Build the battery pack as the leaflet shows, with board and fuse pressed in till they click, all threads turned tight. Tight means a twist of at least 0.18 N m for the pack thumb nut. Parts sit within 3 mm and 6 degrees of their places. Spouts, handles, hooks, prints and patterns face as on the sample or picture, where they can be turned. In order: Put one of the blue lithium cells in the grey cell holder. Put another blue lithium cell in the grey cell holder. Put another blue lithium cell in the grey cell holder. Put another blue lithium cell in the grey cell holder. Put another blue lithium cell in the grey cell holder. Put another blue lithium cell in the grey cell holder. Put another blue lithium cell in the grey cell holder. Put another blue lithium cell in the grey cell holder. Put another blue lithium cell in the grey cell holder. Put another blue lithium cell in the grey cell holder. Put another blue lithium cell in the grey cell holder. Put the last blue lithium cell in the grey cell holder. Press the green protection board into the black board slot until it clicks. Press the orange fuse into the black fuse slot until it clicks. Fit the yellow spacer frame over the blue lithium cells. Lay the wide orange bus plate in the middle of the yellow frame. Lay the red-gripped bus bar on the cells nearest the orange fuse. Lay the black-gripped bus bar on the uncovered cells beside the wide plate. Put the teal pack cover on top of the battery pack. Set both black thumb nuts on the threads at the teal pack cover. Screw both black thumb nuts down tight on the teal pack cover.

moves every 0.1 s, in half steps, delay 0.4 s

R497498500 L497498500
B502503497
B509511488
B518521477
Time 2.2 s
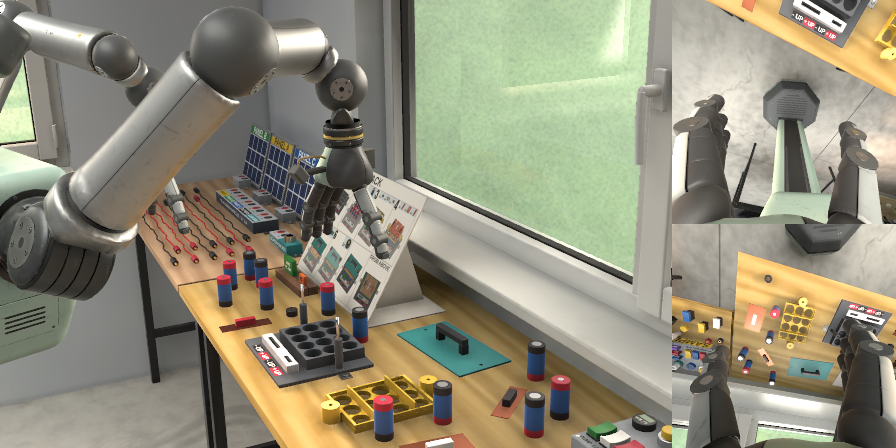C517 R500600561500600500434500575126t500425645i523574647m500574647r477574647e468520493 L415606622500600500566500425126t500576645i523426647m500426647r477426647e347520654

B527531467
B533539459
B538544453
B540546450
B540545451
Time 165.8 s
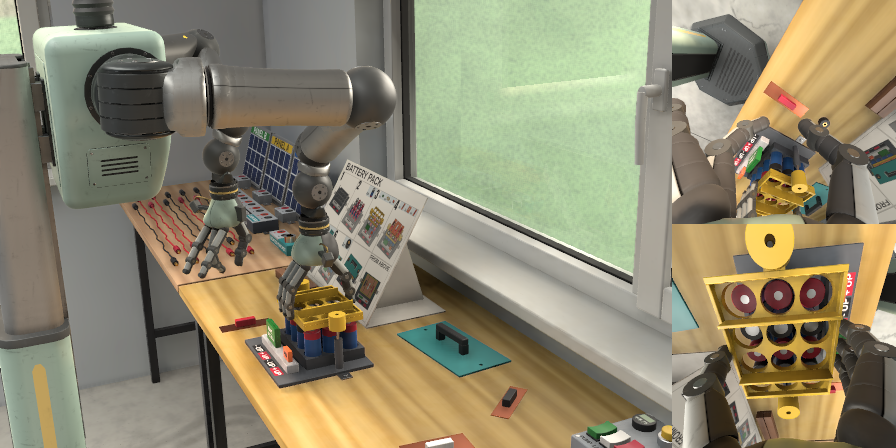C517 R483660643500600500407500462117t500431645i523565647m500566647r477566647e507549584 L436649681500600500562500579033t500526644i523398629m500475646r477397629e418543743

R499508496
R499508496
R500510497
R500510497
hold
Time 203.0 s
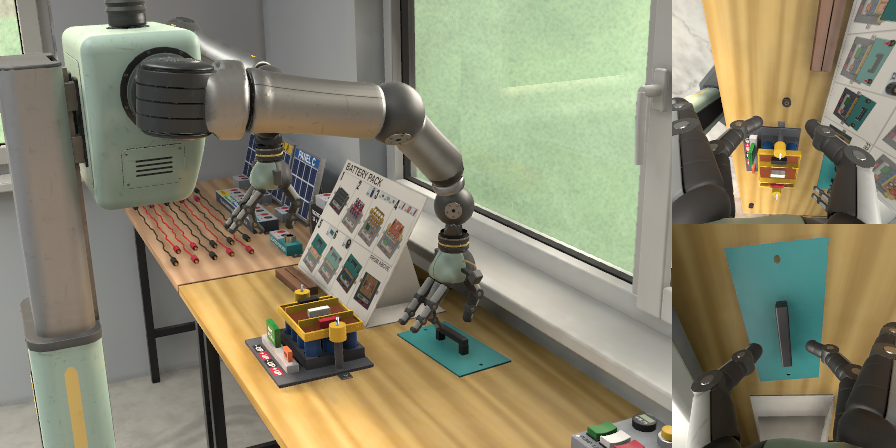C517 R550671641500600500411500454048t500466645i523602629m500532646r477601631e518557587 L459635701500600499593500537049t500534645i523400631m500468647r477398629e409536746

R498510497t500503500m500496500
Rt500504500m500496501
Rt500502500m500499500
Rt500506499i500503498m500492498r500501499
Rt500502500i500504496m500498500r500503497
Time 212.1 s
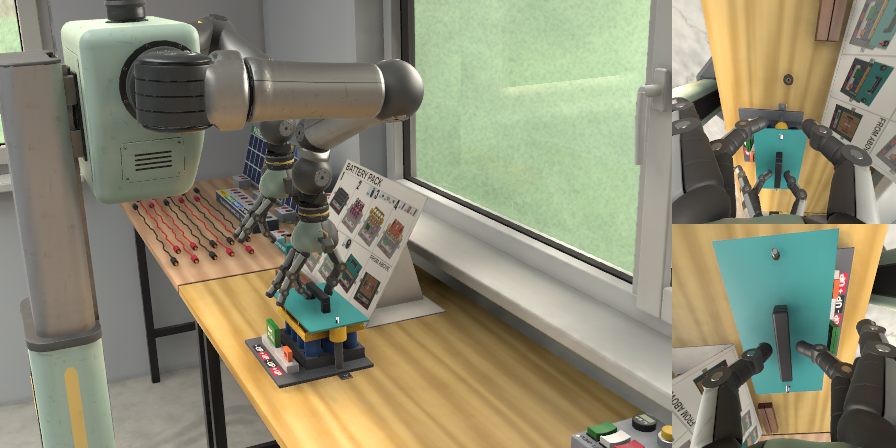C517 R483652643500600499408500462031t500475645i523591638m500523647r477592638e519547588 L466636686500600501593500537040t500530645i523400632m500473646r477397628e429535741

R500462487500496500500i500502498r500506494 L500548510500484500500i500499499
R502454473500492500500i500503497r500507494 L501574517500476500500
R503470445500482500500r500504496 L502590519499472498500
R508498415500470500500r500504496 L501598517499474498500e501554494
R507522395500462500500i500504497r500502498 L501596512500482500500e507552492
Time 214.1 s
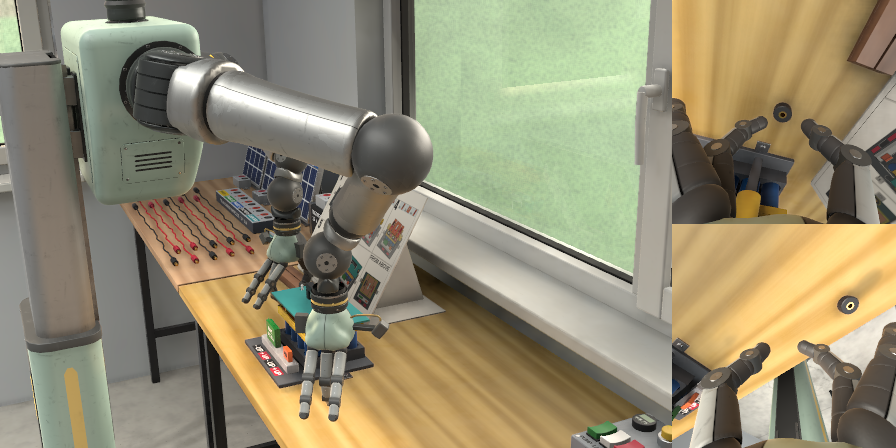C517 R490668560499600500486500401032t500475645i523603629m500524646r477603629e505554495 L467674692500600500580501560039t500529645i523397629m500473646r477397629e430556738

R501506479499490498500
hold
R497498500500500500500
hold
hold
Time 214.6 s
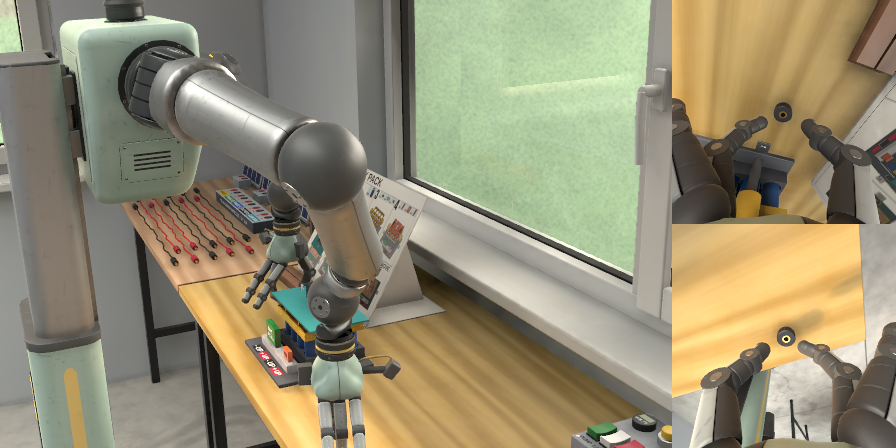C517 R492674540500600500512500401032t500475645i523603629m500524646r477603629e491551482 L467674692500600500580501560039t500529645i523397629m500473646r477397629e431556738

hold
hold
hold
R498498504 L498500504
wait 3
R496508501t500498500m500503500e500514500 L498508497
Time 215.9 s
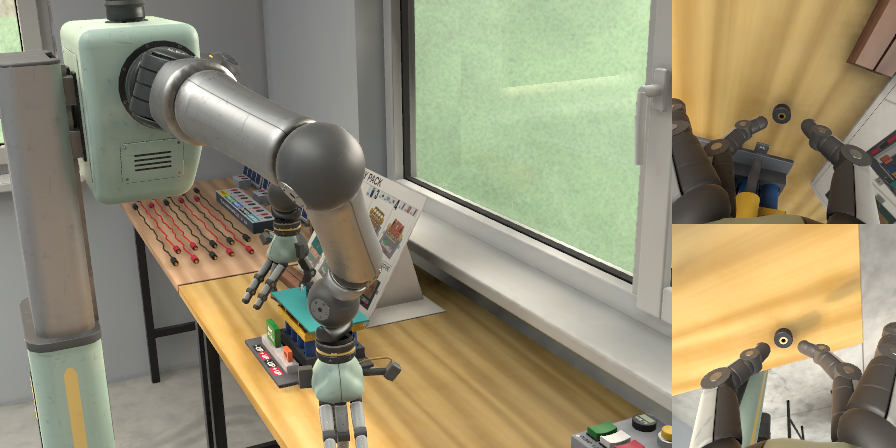C517 R492676540500600500512500401033t500474645i523603629m500525646r477603629e491554483 L466676692500600500580500560039t500529645i523397629m500473646r477397629e431558738

R498510501
R497502500
hold
hold
Rt500502500m500499500 Lt500498500m500501500
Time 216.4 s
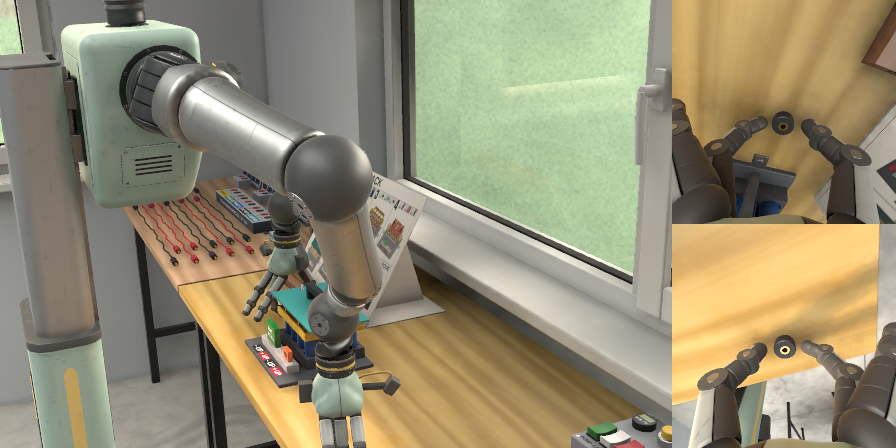C517 R492681540500600500512500401039t500471645i523603629m500527647r477603629e493556485 L466682692500600500580500560039t500529645i523397629m500473646r477397629e431561737

Rt500505500m500495500 Lt500495500m500504500
hold
Rt500505500m500495500 Lt500495500
Rt500505500m500495500 L497502500t500495500m500504500
Rt500505500m500495500 Lt500495500m500504500
Rt500505500m500495500 Lt500495500
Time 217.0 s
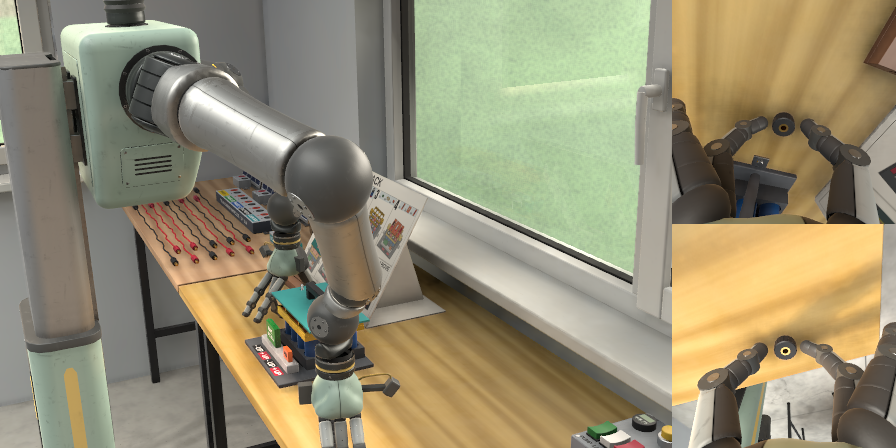C517 R492681540500600500512500401034t500473645i523603629m500524646r477603629e493556485 L466682692500600500580500560034t500527645i523397629m500475646r477397629e431561737

Rt500505500m500495500 Lt500495500m500504501
Rt500505500m500495500 Lt500495500m500504501
Rt500502499i500499501m500497499 L496502498t500495500m500504500
Rt500506498i500496503m500491497r500497503 Lt500499500m500501500
Rt500510496i500494505m500486494r500494505 Lt500496498i500502502m500506498r500502502
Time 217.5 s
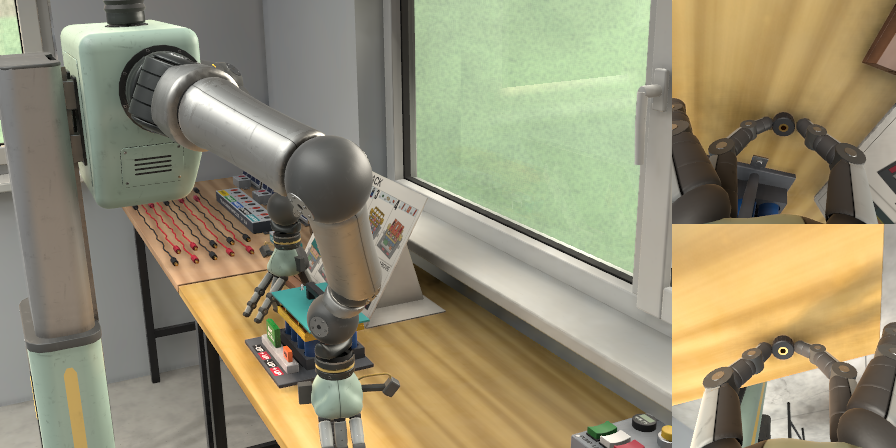C517 R491681541500600500512500401024t500477645i523603629m500518647r477603629e493556485 L467682692501600501580499560026t500523645i523397629m500480646r477397629e431561737

Rt500511496i500494505m500485494r500494505 Lt500492497i500506505m500512496r500506505
Rt500512496i500494505m500484494r500494505 Lt500489496m500517494
R498498501i500494505r500494505 L497500500i500506505m500516494r500506505
R498488501i500493505r500494505 L497492500i500506505r500506505
R499474506500496500500i500493504r500493505 L497480500t500489496i500506505r500506505
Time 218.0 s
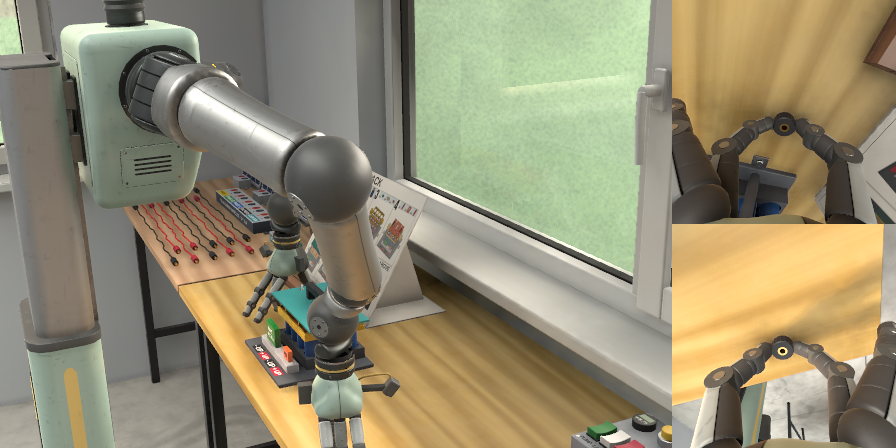C517 R491681540500600500512500401020t500479645i523598633m500517646r477598633e493556485 L466682692500600501580500560022t500521645i523399630m500482646r477399630e432561737

R498464527500484500500i500493504 L498458501i500507505r500507505
R498460552500470500500i500493504 L497440500i500506504r500507504
R501456583500454500500i500493504r500498501 L499424498500498500500
R502456603500440500500i500493504r500498501e583512587 L499416493500494500500i500504502r500505503e495450509
R502456613497434500500t500510497i500494503r500497502 L506414478500482500500t500490497i500504502r500507504
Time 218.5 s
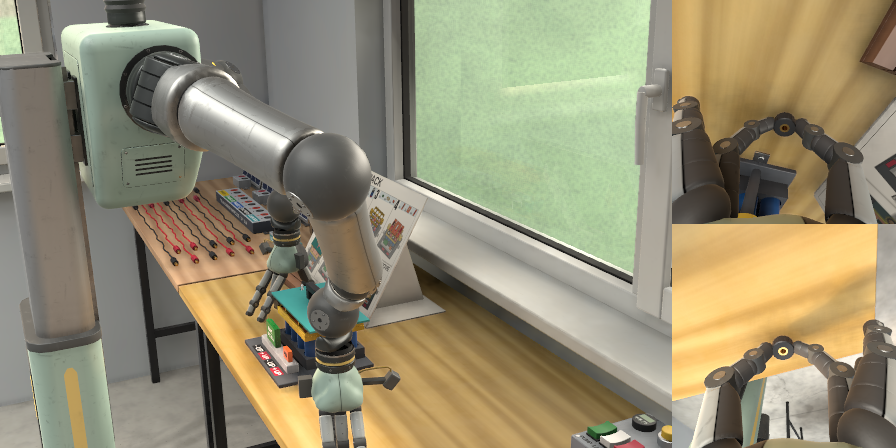C517 R492677543500600500517500402020t500479644i523588640m500517646r477590640e493555485 L466677692500600500580500560020t500520644i523408638m500483646r477408638e430559738

R502456613497434500500r500496502 L512422457498470501500i500504502r500507504
R502454616500434500500 L520436431498452501500i500505502r500504502
R500454614500434500500 L522450414500440500500i500505502r500503501
R500454614500434500500i500498501r500498501 L520462416501442502500i500505502
R502454613500434500500r500497501e539472627 L519470430500450503500i500504502r500502501e571482455
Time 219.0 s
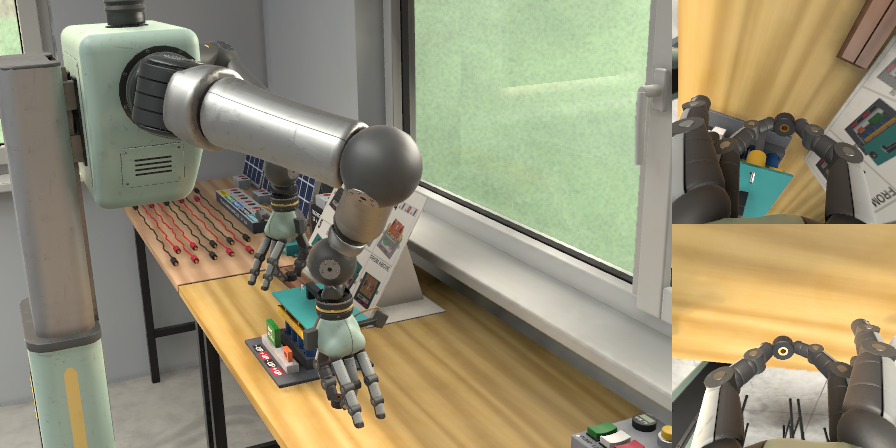C517 R492665570500600500566500425020t500479645i523580644m500517646r477586642e513557508 L468655686501600500571500570020t500520644i523415642m500483646r477417643e431548740

R499454615501432502500e531448633 L513480449498464501500e549472462
R498454611500434500500e517442626 L506488472499478498500e532478475
R499458600500442500500r500497501e506454602 L500494487
R498464585501452502500e498470578 L498496497500496500500
R497476558501466502500e496468559
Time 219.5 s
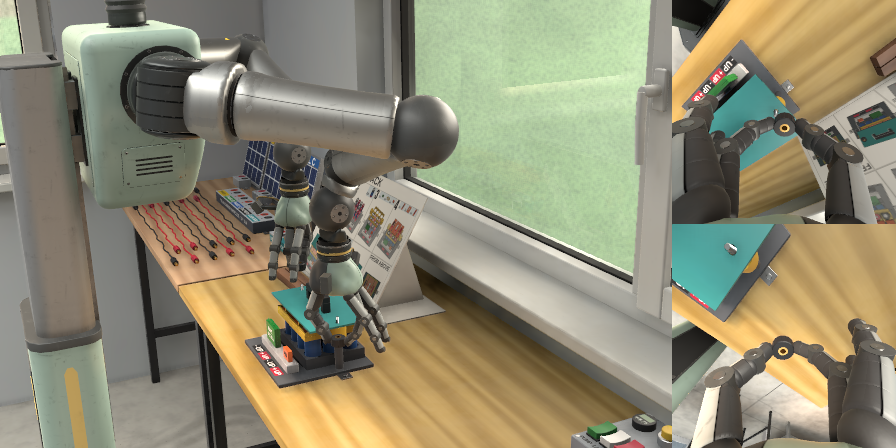C517 R493653601500600500598500480020t500479645i523578645m500517646r477581644e526550544 L474646667500600500532500595020t500520645i523421645m500483646r477421645e449544729

R499486534500480500500e496464541
R501492514500490500500e496478524
hold
hold
hold
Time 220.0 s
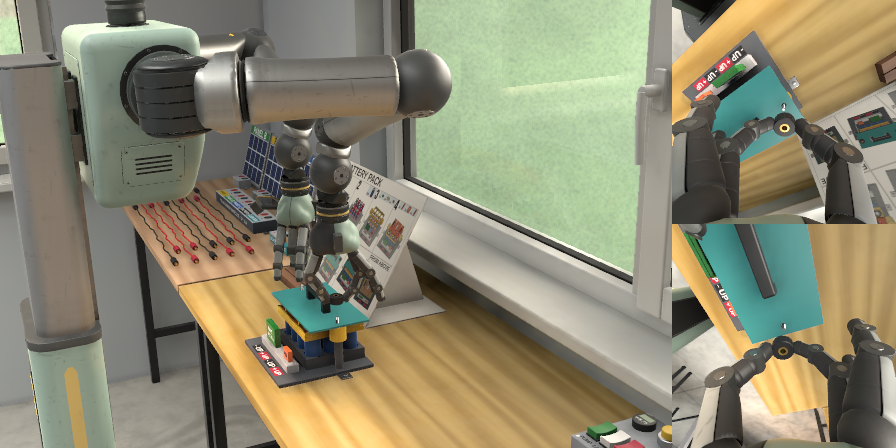C517 R493645621500600499598500520020t500479645i523578645m500517646r477578645e526539565 L474645666500600500527500596020t500520645i523422645m500483646r477421645e451542727

hold
hold
hold
hold
hold
R499498496 L499498496
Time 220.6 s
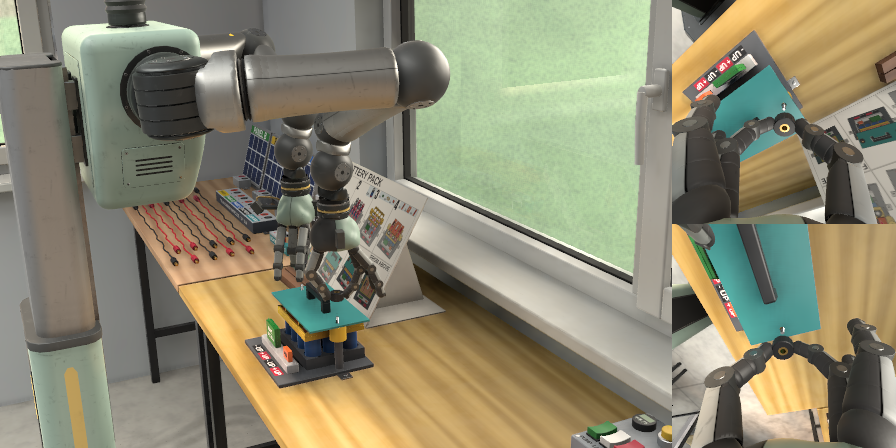C517 R493645621500600499598500521020t500479645i523578645m500517646r477578645e526538566 L474645666500600500527500596020t500520645i523422645m500483646r477421645e451543727

hold
R498500497
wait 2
R499510498 L496510501
R499522498 L496522501
R497528500 L494528499
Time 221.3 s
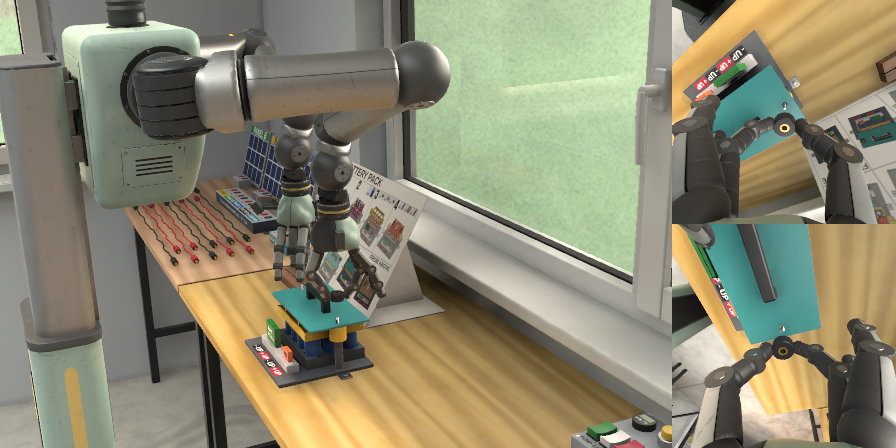C517 R493645621500600500598500521020t500479645i523578645m500517646r477578645e526538565 L475645665500600500527500596020t500520645i523422645m500483646r477421645e451543727

R496530498 L496530498
R499526498 L497526500
R499520498 L497518500
R498514497 L499512498
R498510497 L499510498
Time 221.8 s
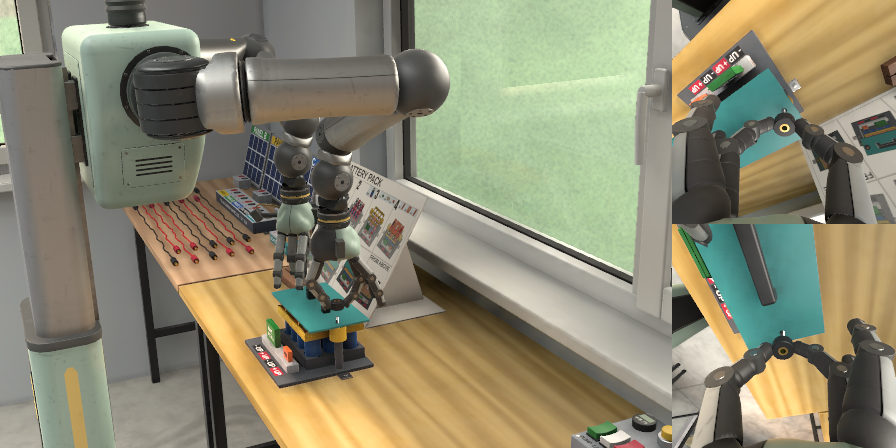C517 R493651621500600499598500521020t500479645i523578645m500517646r477578645e526543566 L474651666500600500527500596020t500520645i523422645m500483646r477421645e451547727

R499508498 L499510498
R499508498 L497508500
L497504500
hold
hold
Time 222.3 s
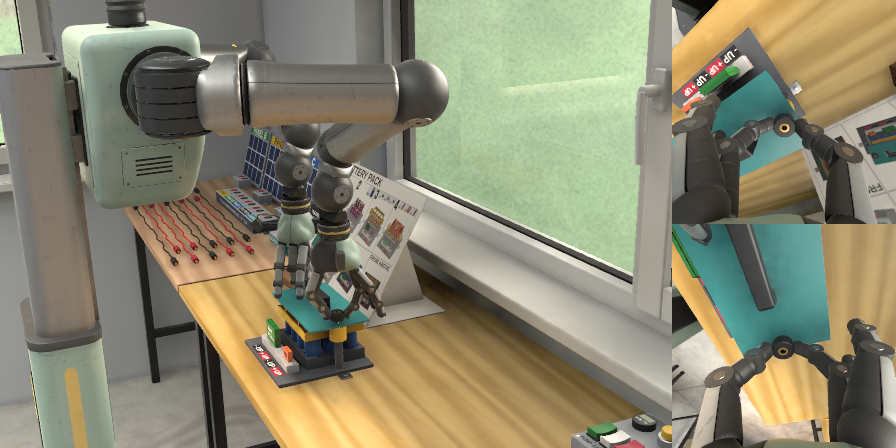C517 R493655621500600500598500521020t500479645i523578645m500517646r477578645e526546567 L474655666500600500527500596020t500520645i523422645m500483646r477421645e451550727

R499502498500502500500t500512496m500482493 L496500501500504500500t500489496m500517493r500501500
R499500498500508500500m500481492 L496500501500508500500t500488496m500518493
R498500497500516500500t500513496 L496500501500514500500
R498500497500528500500 L496500501500528500500
R499500498500560500500 L496500501501560502500e508488494
R499500498500592500500 L497500500503592500500
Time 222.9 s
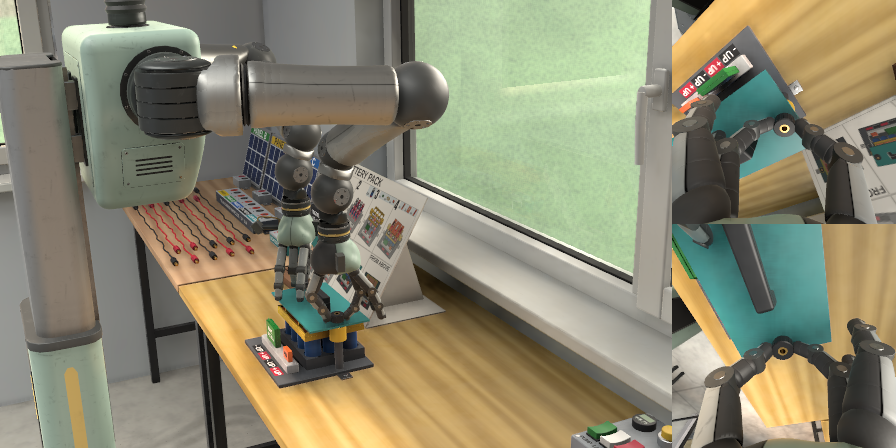C517 R493656621500600500598500519020t500479645i523578645m500516646r477578645e525546567 L474656666501600500528500596020t500520645i523422645m500483646r477422645e451550727

R500500497500608500500 L496500498502610499500
R499502498500610500500 L496500498500612500500e509482493
R499500498499610498500 L496500498500612500500
R499500498499610498500e500504500 L496500498500612500500
R499500498502610499500e500494503 L496500498500612500500
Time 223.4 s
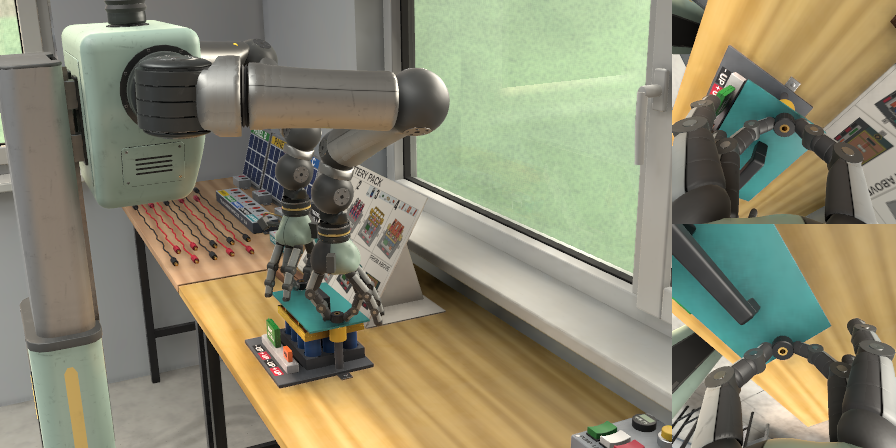C517 R493656621500600500594500465020t500479645i523578645m500516646r477578645e526550564 L474656666500600500574500568020t500520645i523422645m500483646r477422645e453547726

R502500499502610499500 L496500498500612500500
R502500499500612500500e499504498 L495500497501612502500e515476483
R502500499500612500500e499494506 L495500497501612502500
R502500499499610498500 L495500497500612500500e505496496
R502500499499608498500e500502500 L493498498500612500500e497506502
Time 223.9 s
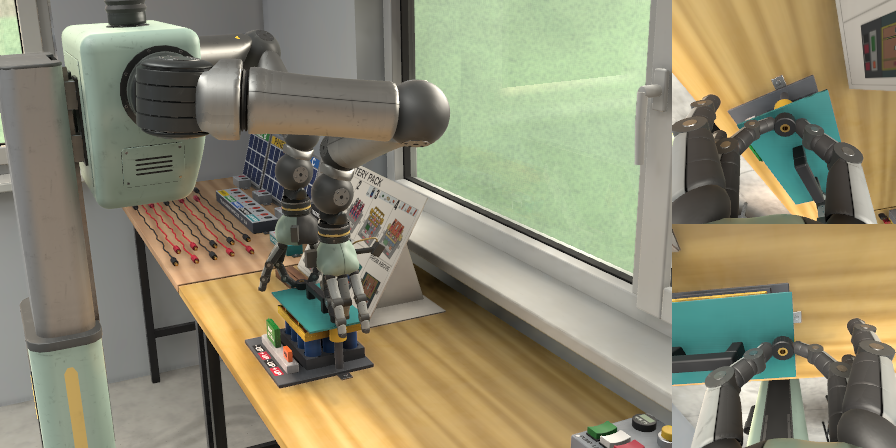C517 R492656621500600500518500402020t500479645i523578645m500516646r477578645e525553563 L474656666500600499596499471020t500521645i523422645m500484646r477422645e455542724

R502500499500612500500e500496500 L493500498500614500500
R503500498502612499500 L493500498501612502500e503502498
R503500498500610497500e500504497 L493498498501610502500
R502500499499610498500e501496504 L493500498500610500500e502496499
R500500497500610500500 L492500499500612500500
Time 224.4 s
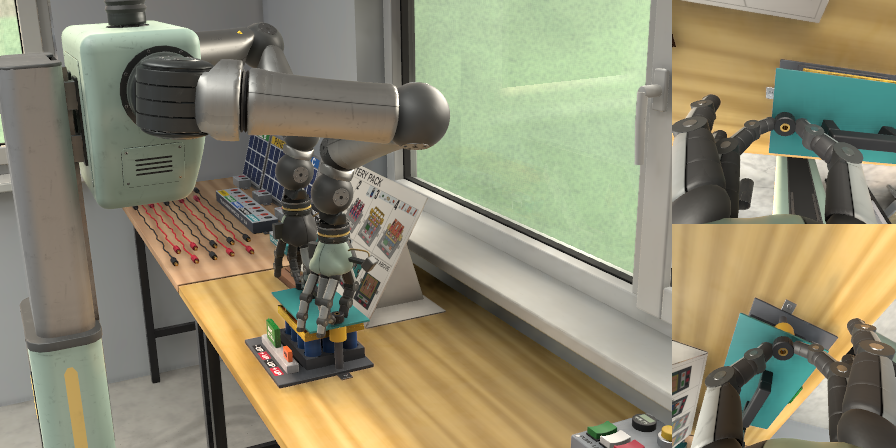C517 R492656621499600500424499435020t500480645i523578645m500517646r477578645e525552563 L474656666500600500522500402020t500521645i523422645m500484646r477422645e457539722

R502500496500604500500e499506496 L492498499501606502500
R502500496499564498500 L492500499501566502500
R502500496499522498500
hold
hold
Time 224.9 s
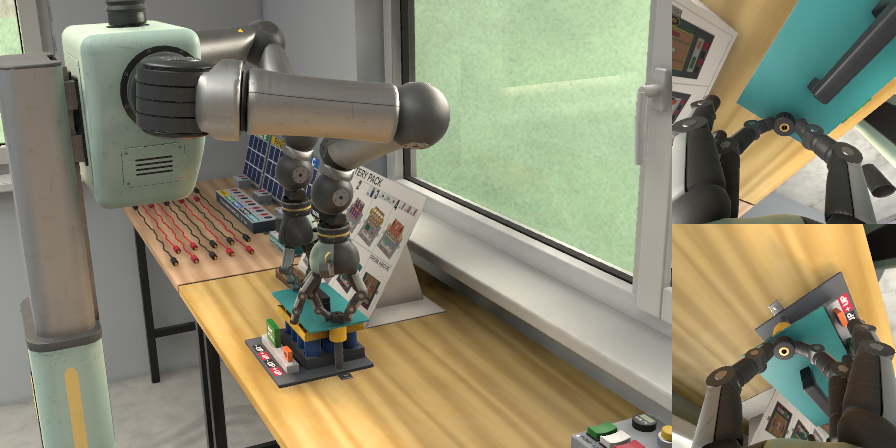C517 R492656621499600501405499532020t500481645i523578645m500518646r477578645e525554562 L475656666501600500428501431020t500520645i523422645m500483646r477422645e458537721

R499498498500500500500 L499498498500500500500
hold
Lm500520492
hold
R499500498500498500500t500506498m500487496 Lt500493498m500512496
R500500497500494500500t500501500m500498500 L493500501501498502500t500499500m500502500
R500500497499490498500t500499500m500501500 L493500501501492502500t500501500m500499500
R500500497499484498500 L493500501500484503500
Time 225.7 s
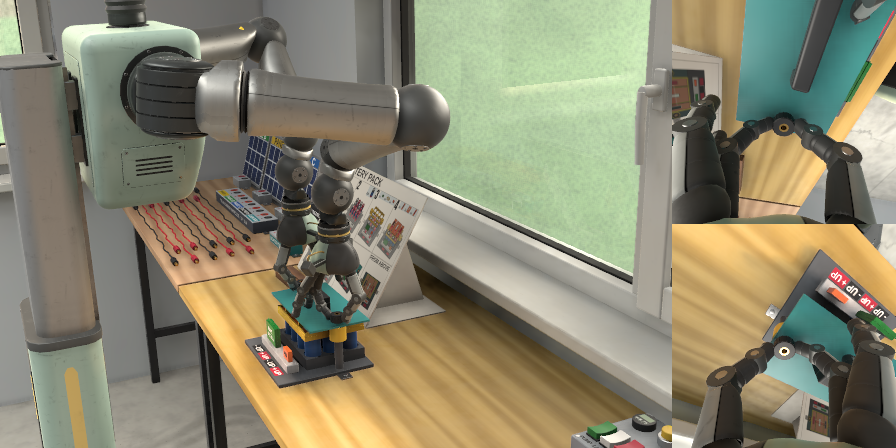C517 R492656621499600500413499550020t500481645i523578645m500518646r477578645e525554563 L475656665501600500416501446020t500519645i523422645m500482646r477422645e458536721

R499500498500464500500t500499500 L496500501498464501500t500501500m500500499
R499500498500428500500t500498500m500500499 L497500500500428500500t500502500
R499500498500402500500t500496500m500503500e502480509 L496498498500400500500t500505500m500498500
R499500498500392500500t500496500 L499498498500390500500t500504500m500497500
R497498500500390500500e501476512 L500498497500390500500
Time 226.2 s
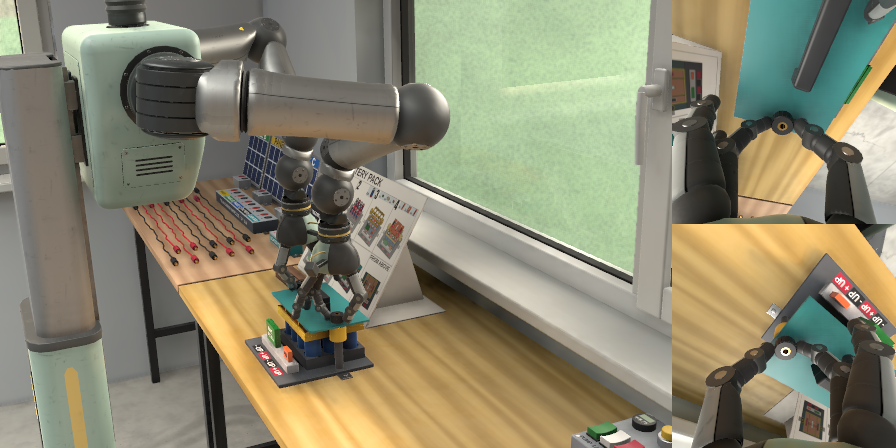C517 R493656621499600500406500535024t500480645i523578645m500521647r477578645e525553563 L474656666500600500425500434024t500520645i523422645m500479647r477422645e457537721

R497498500501388502500t500498500i500510495m500501500r500510495 L499500498500390500500i500490495r500490495
R497498500501388502500t500498500i500514492r500514492e500472516 L499500498500390500500t500501500i500484491r500484491e492516506
R497498500502388499500i500517489r500514492 L499498498500388500500i500484490r500482489
R498498501502390499500i500516489r500513491 L499498498500388500500t500501500i500487491r500485490
R497498500500390500500r500510493 L499498498500390500500i500489492r500490492
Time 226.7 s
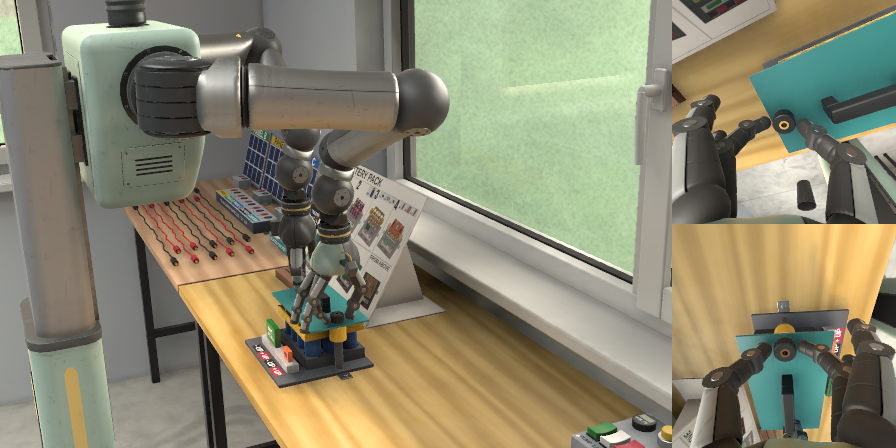C517 R493656621499600500419499441030t500476645i523579645m500524647r477580644e526547566 L474656666500600500514500401031t500524645i523421645m500476647r477421644e455543724

R499498498500388500500i500508494r500508494e496472518 L499498498500390500500r500494495e492516506
R499500498500388500500r500506495 L497500500500390500500i500495496r500497497
R497500500500390500500i500502498 L499498498500388500500r500497498
R497498500500392500500e497486510 L499498498500390500500r500497498
R499498498500390500500e500494500 L499498498500390500500i500499499r500496496
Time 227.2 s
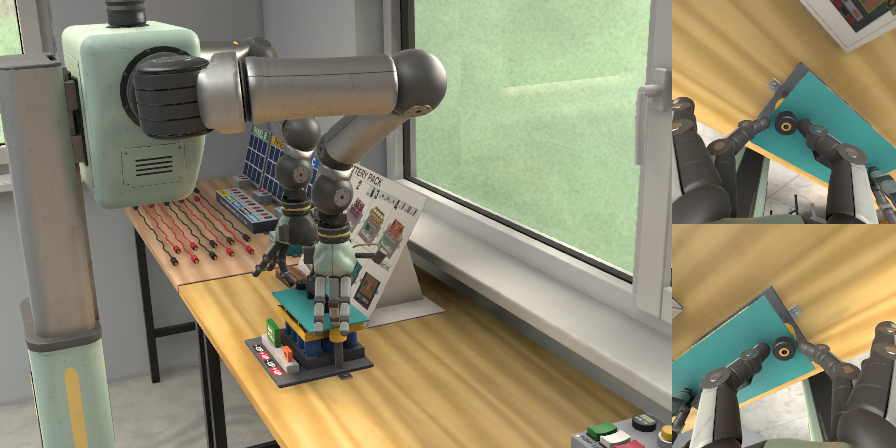C517 R493656621500600500510500401032t500474645i523600631m500524647r477599632e525540571 L474656666500600499593500462032t500525645i523399631m500476647r477401632e452548726

R499498498500390500500 L499500498500390500500r500498498e497512500
R499498498500388500500 L499500498501390502500i500498498r500498498
R497498500500390500500 L499498498500390500500r500496497
R497500500500408500500 L496500498500406500500
R499498498500450500500 L497498500500450500500r500498498
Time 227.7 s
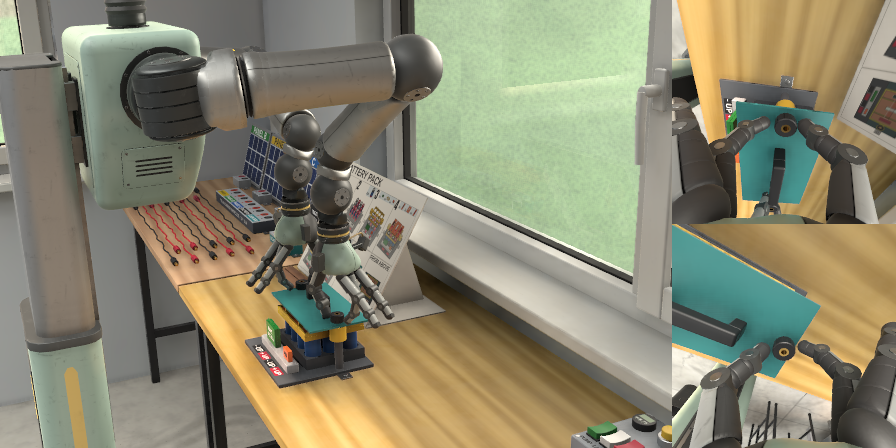C517 R493656621500600500591500459032t500474645i523602629m500524647r477602629e524535574 L474656666500600500579500561032t500525645i523399631m500476647r477400631e450553727

hold
hold
R499498498500504500500t500501500m500499500 L500498497500504500500t500499500i500498498m500501500
R499498498500508500500t500505500m500495500 L502496496500508500500t500495500m500505500
R499496498500514500500 L502496496500514500500
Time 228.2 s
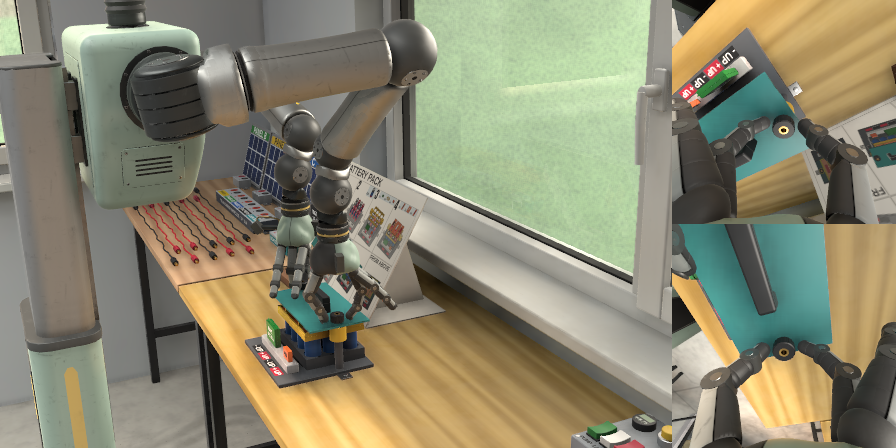C517 R493656621500600500598500522032t500474645i523602629m500524647r477602629e523531577 L474656666500600500527500596032t500525645i523399631m500476647r477397629e449556728

R499496498500528500500t500505500m500495500 L502496499500528500500t500495500m500505500
R499498498500560500500t500505500m500495500 L499498498500562500500t500495500m500505500e506486498
R499498498500592500500t500501500m500498500 L499498498500592500500t500501500m500502500
R500498497500608500500t500505498i500499501m500493497r500499501 L500498497502608499500t500496498i500499499m500507497r500502501
R500500497502610499500t500509496i500494505m500485494r500496503 L499500498502610499500t500491496i500502501m500515494r500506505e509484495
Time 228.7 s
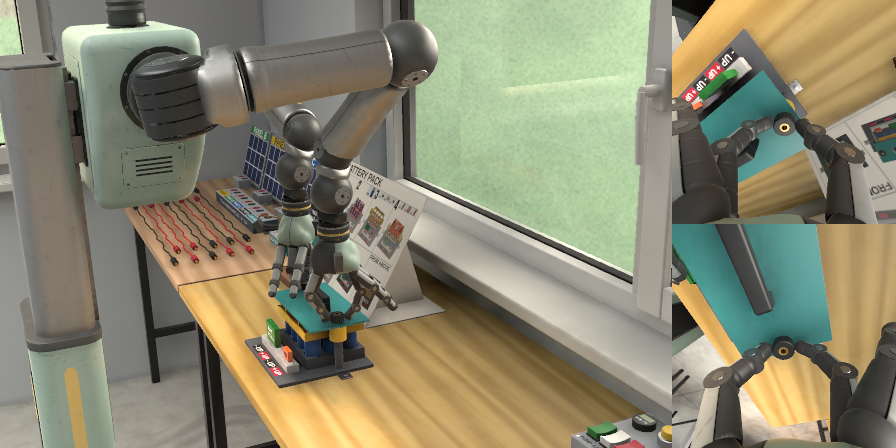C517 R493655621500600499600500510024t500478645i523602629m500520647r477602629e523532576 L474655666500600500539500592024t500522645i523400631m500480647r477397629e449555728

R500500497502612499500t500513495m500480492r500494505 L499498498500610500500t500486495i500505504m500520492r500506505
R499498498500610500500t500513495i500494505m500482493r500494505e505524486 L499498498500610500500i500506505m500518493r500506505
R499498498500610500500t500513495i500494505m500482493r500494505 L499498498500612500500i500505504m500518493r500506505
R499498498500610500500i500493505r500493505 L499496498500610500500i500504502r500507505e509482493
R500498497500610500500i500493505r500493504 L498498497500610500500i500503502r500507504
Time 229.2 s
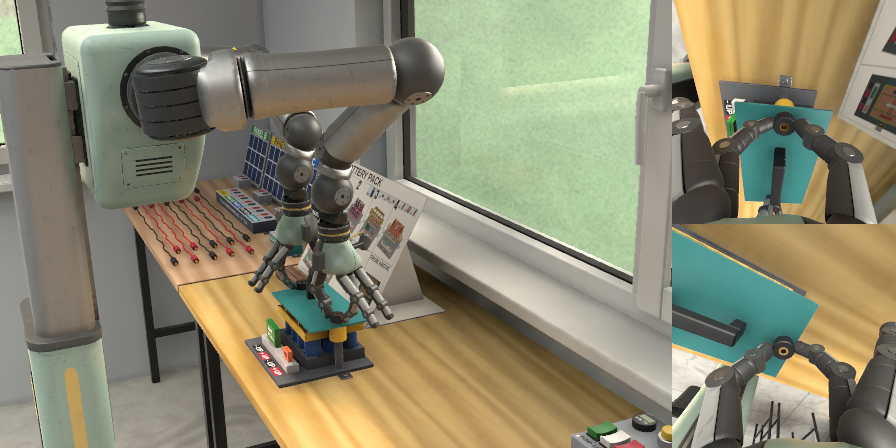C517 R493656621500600500565500424020t500480645i523598633m500517646r477599632e525539570 L474655666500600500598500521021t500521644i523404635m500483646r477401632e451550726

R500498497499612498500i500493504r500493504 L498498497500610500500r500507504e511480491
R500498497499610498500i500493504r500493504 L498498497500610500500i500505503r500507504
R500498497500610500500i500493504r500494503 L498498497500610500500i500504503r500507504
R500498497500612500500i500493504r500495503e500518487 L498496497500610500500r500507504e512478493
R500498497502610499500i500494503r500495503 L498496497500610500500i500502501r500507503
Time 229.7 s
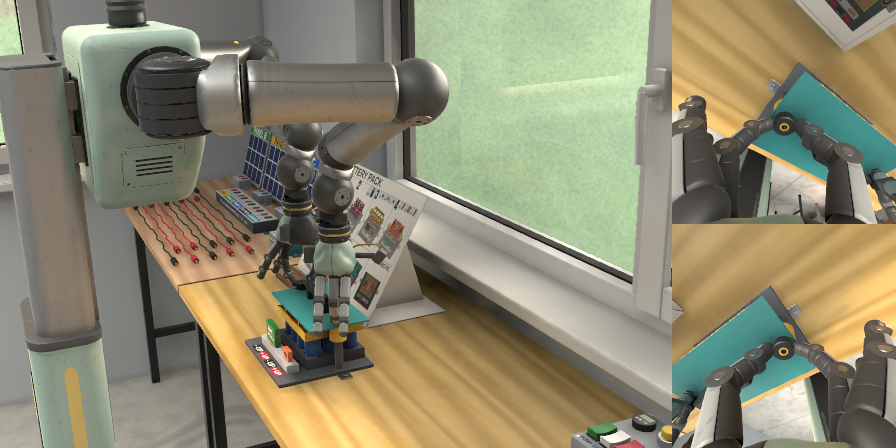C517 R493656621500600500466500406020t500480645i523589639m500517646r477589638e526546566 L475655666499600500567500426020t500520644i523410639m500482646r477411639e454546725

R500496497500608497500 L496498498500610500500i500498499m500519492r500505503
R500496497499610498500t500512496m500481492r500496502 L497498500500610500500
R502498499500610500500i500498501r500496502e500498500 L497496500500610500500i500500499r500502501e510476487
R500498497500602500500e501488504 L497496500500602500500i500500499
R500496497499564498500 L497498500500564500500i500501500
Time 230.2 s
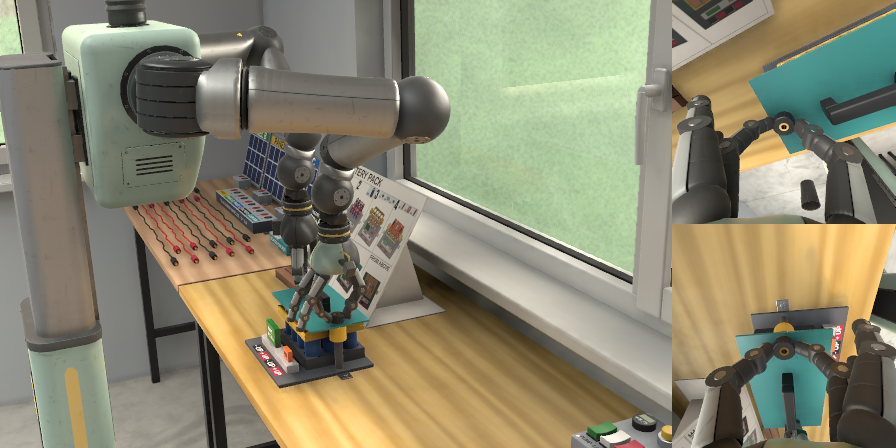C517 R492656621500600500402500481020t500480644i523580644m500518646r477582643e525552563 L475655666500600500470500405020t500520644i523414642m500482646r477421644e457540722

Li500505502
Li500507504
R500498497502500499500 L497496500500500500500
Li500505502
hold
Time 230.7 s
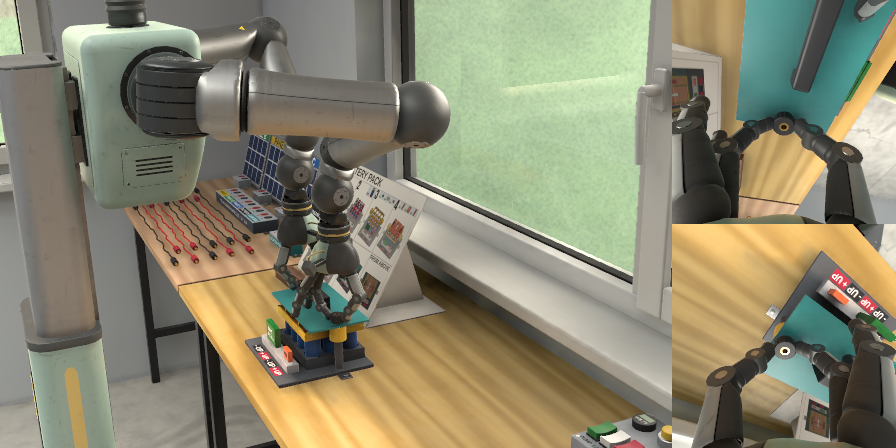C517 R493656621500600500413500550020t500481644i523578645m500519647r477578645e525553563 L475655666500600500415500447020t500520644i523414641m500482646r477423645e458536720

R499498498500500500500
hold
hold
hold
R499498498500500500500
hold
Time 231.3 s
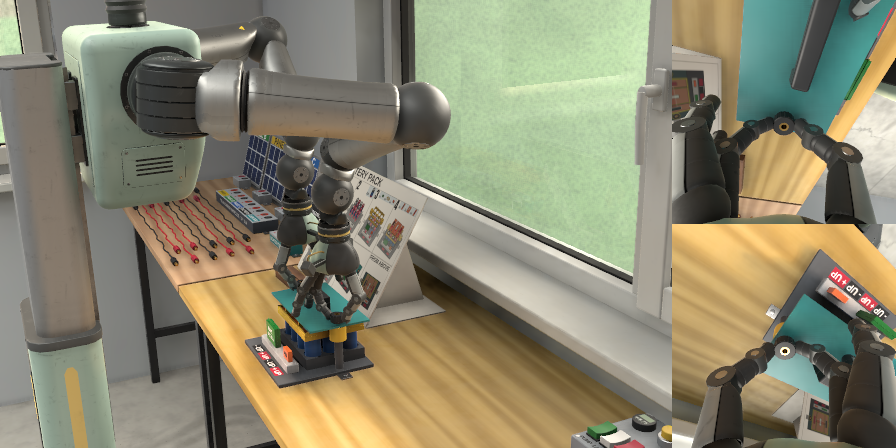C517 R492656621499600501414499550020t500481644i523578645m500519647r477578645e525553562 L475655666500600500415500447020t500520644i523422645m500482646r477423645e458536720

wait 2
Rt500510496 Lt500489496m500518493
R499498498499496498500t500505498m500490497 L497498500500496500500t500495498m500509497
R500496497499490498500t500499500m500500501 L497498500500492500500t500501500m500501500
R500496497499484498500m500501500 L497496500500484500500m500499500
R500498497500472500500t500499500 L499498498500472500500t500501500
R499500498500440500500t500499500m500500499 L499498498500440500500t500501500m500500499
R499500498500408500500t500498500m500500499 L499498498500408500500t500502500m500499500
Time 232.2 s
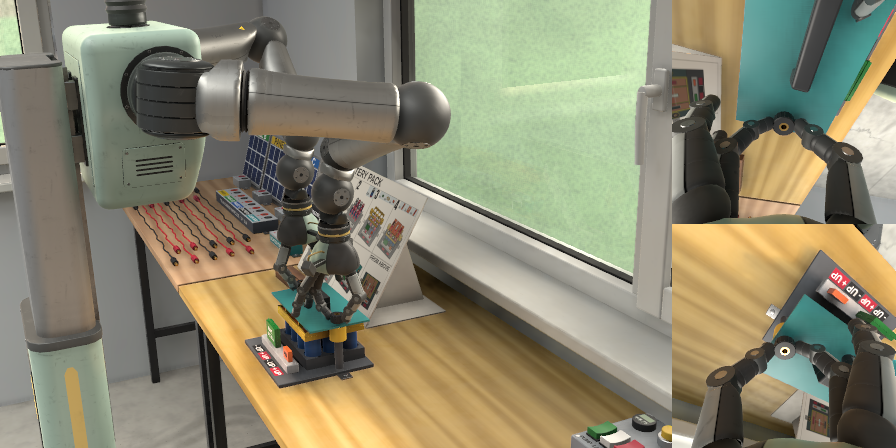C517 R493656621500600500412500547022t500481644i523578645m500520647r477578645e525552563 L475655666500600500417500445021t500520644i523422645m500481647r477423645e458536720

R497498500500392500500t500496500m500502499e501476512 L499498498500392500500t500504500m500497500
R497498500500388500500t500496500 L499498498500388500500m500497500
R497498500500388500500 L499500498500388500500t500502500i500495498r500495498e492520509
R497498500501390502500t500498500i500509495r500509495 L499500498500388500500t500501500i500487493r500487493
R499498498500390500500t500498500i500514492r500516491e500472513 L499498498500390500500i500486492r500486492
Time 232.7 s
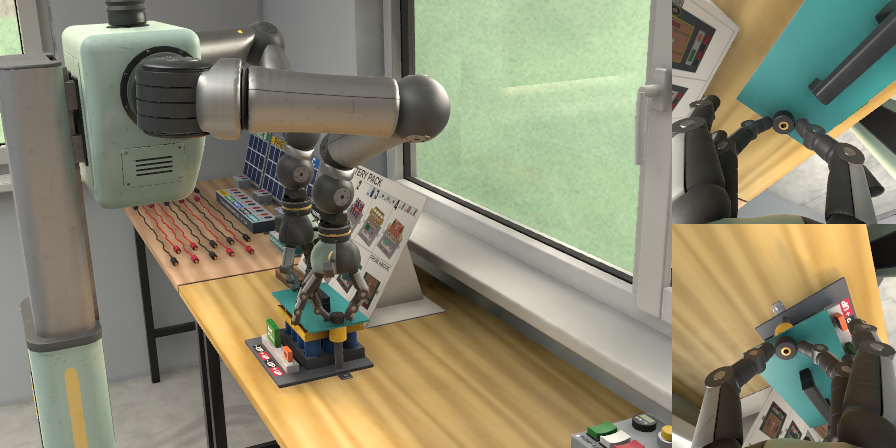C517 R493656621500600500401500485026t500479644i523578645m500522647r477578645e526549565 L474655666500600500466500406026t500523645i523422645m500479647r477423645e456540723

R499498498500390500500i500516491r500517490 L499498498500390500500t500501500i500486492r500484490
R497498500500388500500i500515490r500512492 L499498498500388500500i500489492r500488491
R497500500500390500500i500511491r500509493e496472518 L497498500500390500500i500490493r500490493e494516502
R497498500500390500500i500506495r500507495 L499498498500390500500i500494495r500493494
R498498501500390500500 L499498498500390500500i500493494
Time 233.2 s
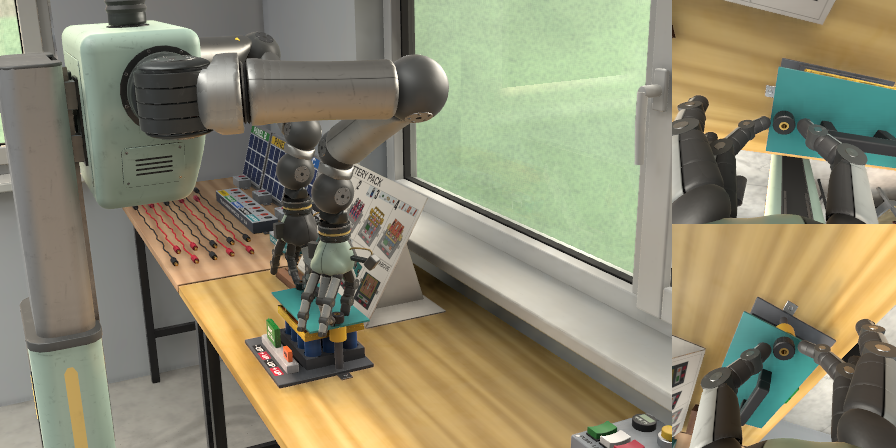C517 R493655620500600500463499407031t500475645i523590639m500524646r477591638e525542569 L475655665500600499565500424031t500525645i523408638m500477647r477409638e453546725

R500498500501390502500i500503498r500503497e498488504 L499500498500390500500i500496496
R499498498501390502500i500504496r500501499e500498500 L499500498500390500500e496516501
R498498497500390500500 L499498498500388500500r500498498
R498498497500390500500e500498503 L499498498500390500500r500498498
R497500500500390500500 L497498500500392500500
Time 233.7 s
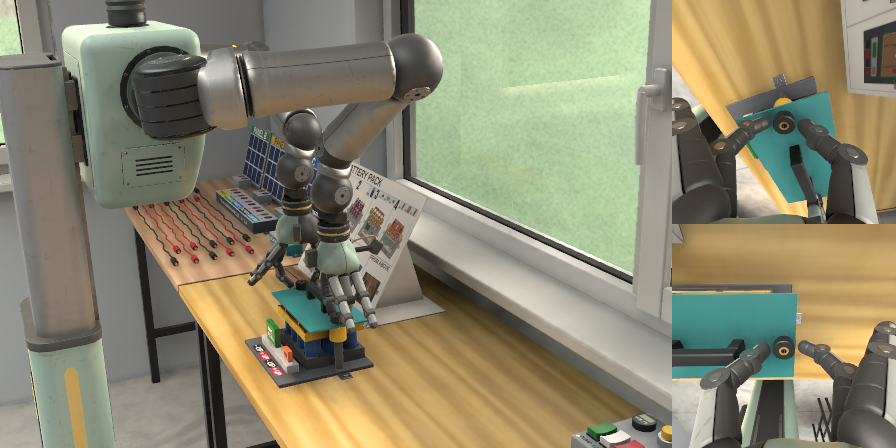C517 R493656621500600500562500421032t500475645i523600632m500524646r477601630e524536573 L474655666500600499598500518032t500525645i523398630m500476647r477401632e451551727

R499500498500398500500 L498498497500396500500r500495495
R499498498500436500500 L499498498500434500500
R499498498500478500500
hold
L499498498500500500500
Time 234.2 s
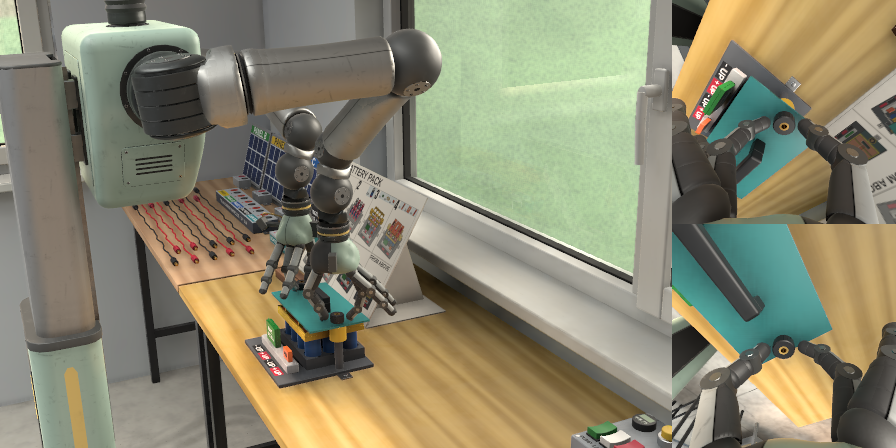C517 R493656621500600499599500512032t500475645i523603629m500524646r477602629e523533575 L475655666501600500535500594032t500526645i523398629m500476647r477403634e449555728

Rt500501500m500499500 Lt500499500m500502500e504492499
R497498500500504500500t500504500m500496500 L499500498500504500500t500495500m500505500
R497498500500508500500 L499500498500508500500
R499498498500514500500t500504500m500496500 L499498498500514500500m500505500
R499498498502526499500t500504500m500496500 L499498498500528500500t500495500m500505500
